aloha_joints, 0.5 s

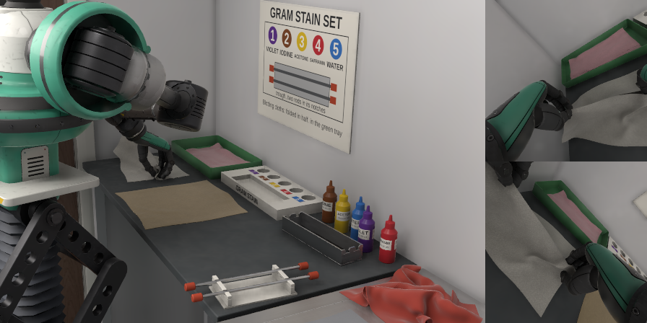R joints 67 -10 -97 70 -151 83 -82, 445 173 864, 1 0 -100, 99 -15 1, 0, tips 17 47 119, 21 61 124, 4 59 123, -12 59 122, -28 61 109. L joints 7 44 -1 110 40 -67 11, 496 330 942, 7 -2 -100, -99 8 -7, 0, tips 17 -48 121, 22 -58 126, 5 -54 124, -12 -51 122, -28 -53 109. Torso joints 334. Base. Camera -574 -1107 1422, 70 65 -31, 69 -73 1
[0.120, 0.764, -0.024, 1.926, 0.692, -1.176, 0.200, 0.00, 0.017, -0.048, 0.121, 0.022, -0.058, 0.126, 0.005, -0.054, 0.124, -0.012, -0.051, 0.122, -0.028, -0.053, 0.109, 1.162, -0.177, -1.697, 1.216, -2.640, 1.452, -1.428, 0.00, 0.017, 0.047, 0.119, 0.021, 0.061, 0.124, 0.004, 0.059, 0.123, -0.012, 0.059, 0.122, -0.028, 0.061, 0.109, 0.334, 0.000, 0.000, 0.000]

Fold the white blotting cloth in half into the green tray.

[0.121, 0.763, -0.024, 1.924, 0.693, -1.175, 0.198, 0.00, 0.019, -0.072, 0.107, 0.020, -0.039, 0.117, 0.005, -0.046, 0.120, -0.012, -0.051, 0.122, -0.028, -0.053, 0.109, 1.160, -0.179, -1.698, 1.209, -2.638, 1.448, -1.430, 0.00, 0.019, 0.067, 0.110, 0.020, 0.043, 0.119, 0.005, 0.051, 0.122, -0.012, 0.056, 0.122, -0.028, 0.058, 0.109, 0.334, 0.000, 0.000, 0.000]
